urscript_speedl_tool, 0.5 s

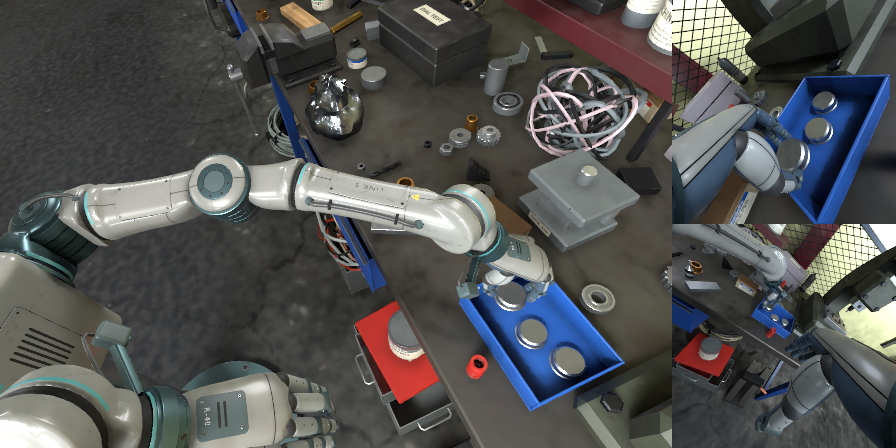R -130 441 64, 0 100 0, 97 0 25, 93, tips 15 -10 122, 21 103 119, 4 105 123, -13 105 119, -28 101 98. L 216 620 270, 3 100 -1, -99 3 10, 43, tips 15 -15 122, 24 -73 123, 6 -73 122, -8 -29 69, -17 -31 61. Camera 683, -12 81 57, 99 14 0

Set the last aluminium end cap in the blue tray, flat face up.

speedl(in_tool([0.000, 0.000, 0.000, 0.00, 0.00, 0.00]), a=5) # right
rq_move(0) # right
set_thumb([0.000, 0.000, 0.000]) # right
set_index([0.000, 0.000, 0.000]) # right
set_middle([0.000, 0.000, 0.000]) # right
set_ring([0.000, 0.000, 0.000]) # right
set_little([0.000, 0.000, 0.000]) # right
speedl(in_tool([-0.001, 0.002, 0.076, 0.00, 0.00, 0.00]), a=5) # left
rq_move(178) # left
set_thumb([0.000, 0.000, 0.000]) # left
set_index([0.000, 0.000, 0.000]) # left
set_middle([0.000, 0.000, 0.000]) # left
set_ring([0.000, 0.000, 0.000]) # left
set_little([0.000, 0.000, 0.000]) # left
